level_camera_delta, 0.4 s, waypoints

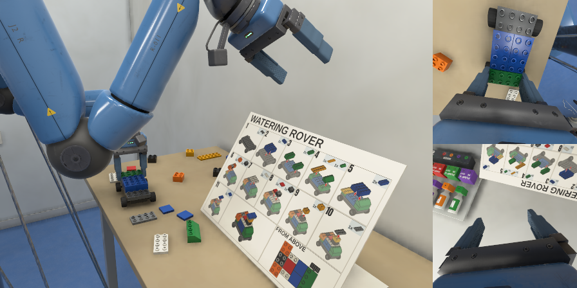R 145 38 553, 79 58 19, -50 44 75, 94. L -246 396 872, 0 100 1, -91 1 -42, 62. Base. Camera 449, 1 32 95, 100 -3 0

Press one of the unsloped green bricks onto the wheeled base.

R501500501500500500500 L500515501500500500491 B500500500
